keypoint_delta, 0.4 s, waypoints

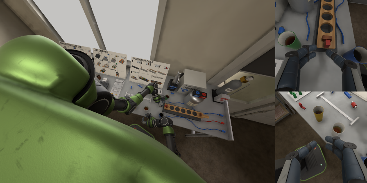R 70 865 168, -35 79 50, 80 -2 60, 21, tips 0 -20 146, 12 19 147, -12 18 146. L 264 913 317, 64 74 -18, -27 0 -96, 24, tips 0 21 146, 12 -20 147, -12 -20 147. Base. Camera 990, 0 89 45, 100 0 0

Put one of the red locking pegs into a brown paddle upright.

R500500500497500497504500502t500500500i500500500m500500500 L513499501500501504498501496t500500500i500500500m500500500 B500500500
